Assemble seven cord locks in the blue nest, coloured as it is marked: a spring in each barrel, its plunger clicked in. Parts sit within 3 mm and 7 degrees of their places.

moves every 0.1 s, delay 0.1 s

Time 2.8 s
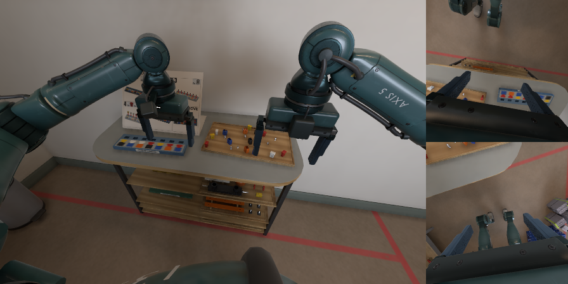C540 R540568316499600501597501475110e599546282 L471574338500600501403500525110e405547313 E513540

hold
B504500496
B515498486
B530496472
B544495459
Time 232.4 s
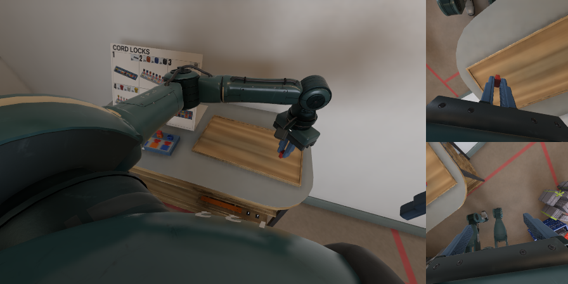C548 R584566262500600501577501436110e624530201 L554607334501600500456500590013e479556343 E540548

L440499519500513501500
L438500519500513500500
L438500519499513500500
L438500520499514500500
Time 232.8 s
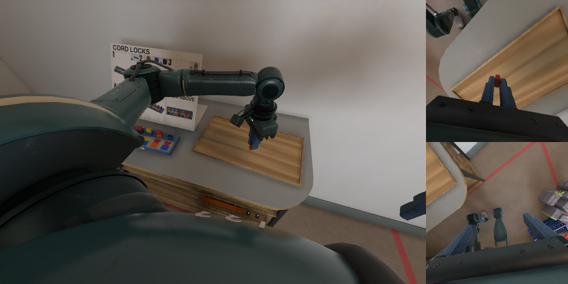C548 R584566262500600501577501436110e625530201 L533606340500600500470500596013e454555346 E540548

L439500520500514501500
L439500520500513500500
L439500520500513500500
L438500520500514500500
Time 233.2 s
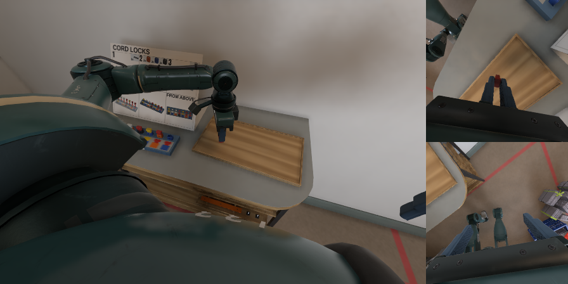C548 R584566262500600501577501436110e625530201 L504606350500600500492500600013e429551340 E540548

L440500520500514500500
L442500519500513500500
L445500518500512500500
L452500516500510500500
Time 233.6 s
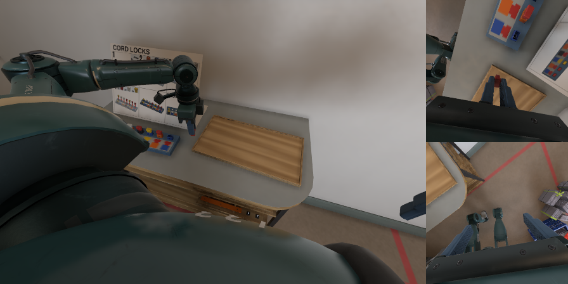C548 R584566262500600501577501436110e625530201 L478606358500600500512500599013e409544329 E540548

L459501514500509500500
L469504510500507500500
L477508508501505500500
L486512505501503501500
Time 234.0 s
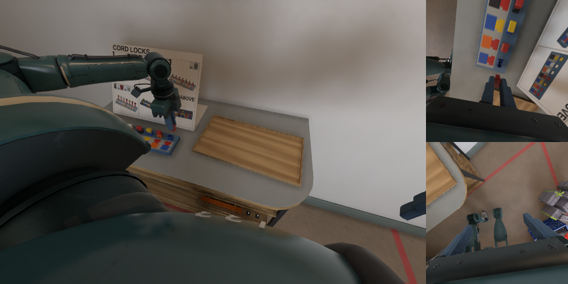C548 R584566262500600501577501436110e625530201 L461606364500600500525500597013e400538320 E540548

L492513502
L497510501500501500500
L499507500
L500504500
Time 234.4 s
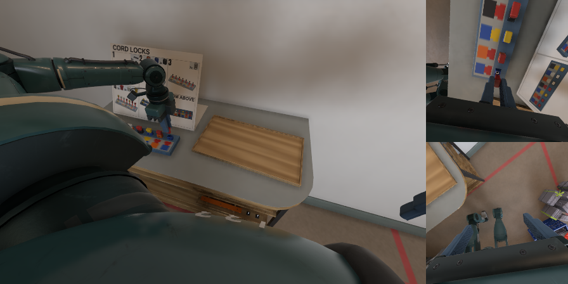C548 R584566262500600501577501436110e624530201 L456611365500600500528500596013e399538319 E540548

hold
L500501500
hold
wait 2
L501503501
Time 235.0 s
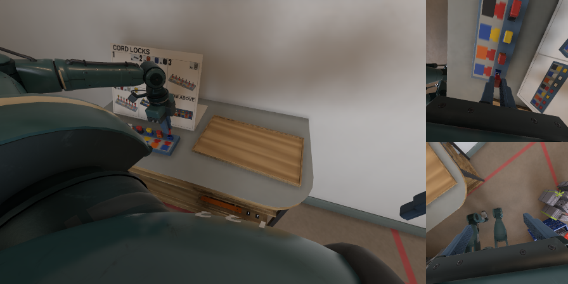C548 R584566262500600501577501436110e625530201 L456612365500600500528500596013e400538319 E540548

L501505501500499500500
L500506501
L500506500
L500507500
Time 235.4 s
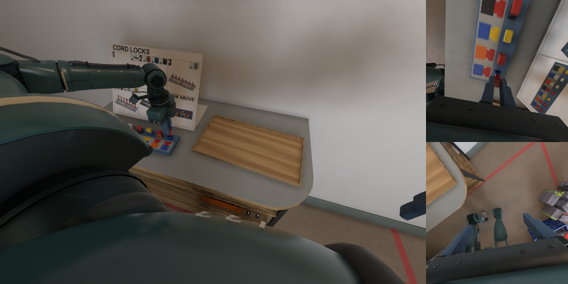C548 R584566262500600501577501436110e625530201 L457614365500600500527500596013e400538320 E540548

L500507500
L500507500
L500507500
L500507500
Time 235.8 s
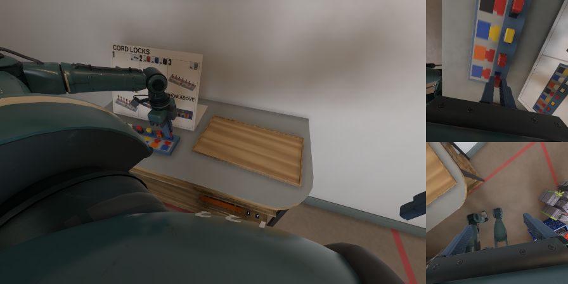C548 R584566262500600501577501436110e625530201 L457617365500600500527500596013e400539321 E540548

L500506500
L499504500
hold
L499500500
L500497500
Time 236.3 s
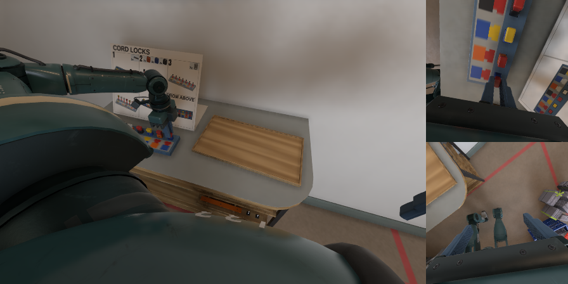C548 R584566262500600501577501436110e624530202 L457618366500600500527500596013e401539321 E540548

L500495500
L500493500
L500495500
hold
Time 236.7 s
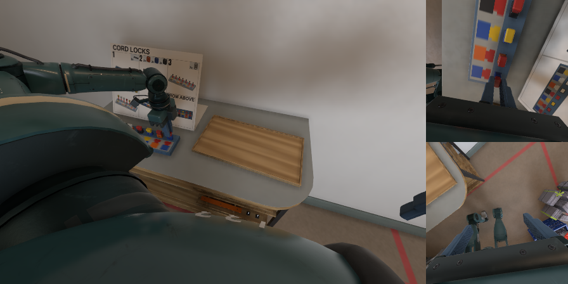C548 R584566262500600501577501436110e625530201 L457616365500600500527500596013e400539321 E540548

L500499500
hold
hold
hold
L500503500
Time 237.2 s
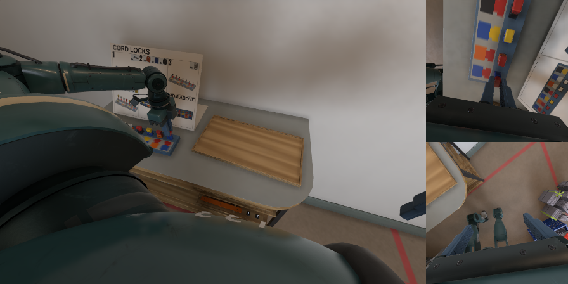C548 R584566262500600501577501436110e625530201 L457616365500600500527500596013e400539320 E540548

L500506500
L500506500
L500504500500500500515
L500502500500500500511
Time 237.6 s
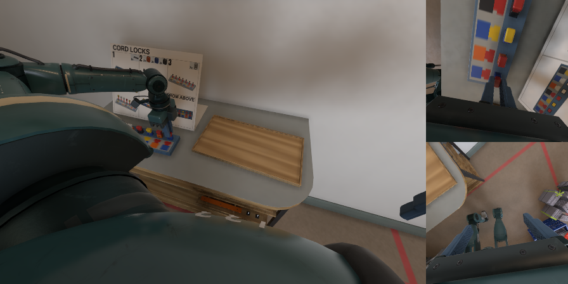C548 R584566262500600501577501436110e625530201 L457618365500600500527500596013e401539321 E540548

hold
hold
L500499500
L500495500
L500489500
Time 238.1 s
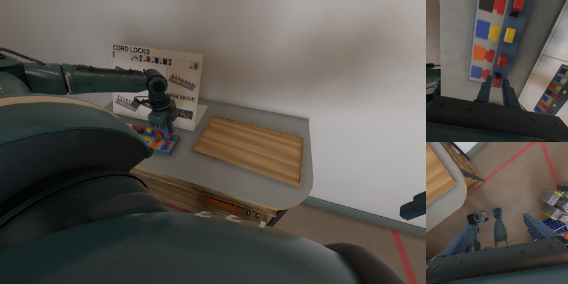C548 R584566262500600501577501436110e625530201 L457618365500600500527500596024e401539321 E540548

L500482499
L501476496500500500540
L503471491500500500540
L505470485500500500540
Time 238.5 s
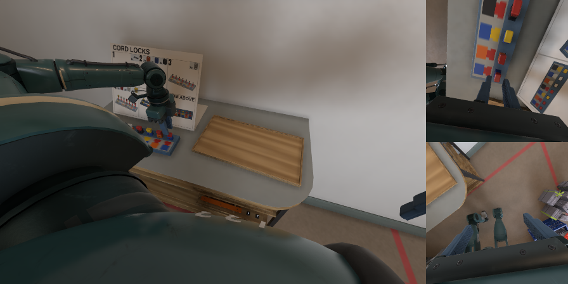C548 R584566262500600501577501436110e625530201 L457611365500600500527500596028e399538319 E540548

L506473479499500500538e492498492
L507478475
L506483475
L505489478
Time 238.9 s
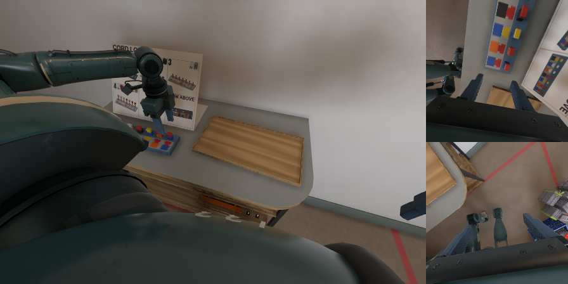C548 R584566262500600501577501436110e625530201 L459599357500600500527500596064e396536316 E540548

L504494485
L503497491
hold
L501499498
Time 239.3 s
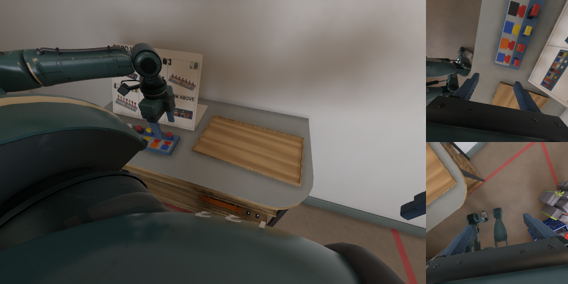C548 R584566262500600501577501436110e625530201 L461596350500600500527500596075e395535314 E540548

hold
L500500500
hold
hold
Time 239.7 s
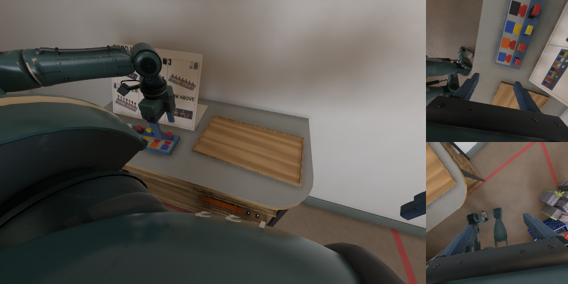C548 R584566262500600501577501436110e624530201 L461596349500600500527500596075e395535313 E540548

hold
hold
hold
hold
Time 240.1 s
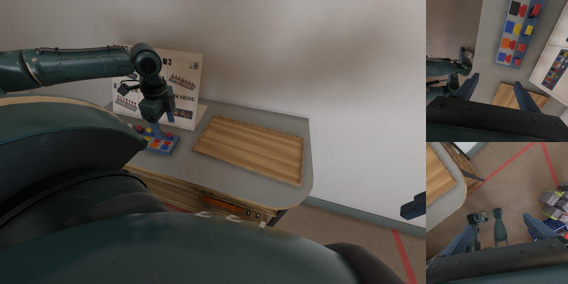C548 R584566262500600501577501436110e624530201 L461596349500600500527500596075e395535313 E540548

done
